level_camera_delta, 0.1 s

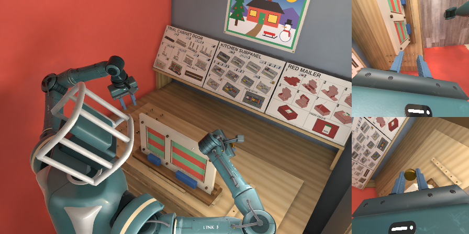R 237 773 834, 51 59 62, 42 46 -78, 28. L -182 706 1009, 16 97 19, -87 23 -43, 36. Base. Camera 1154, 2 61 80, 100 -3 0

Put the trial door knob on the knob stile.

R460504510504493483472 L500500500 B500500500
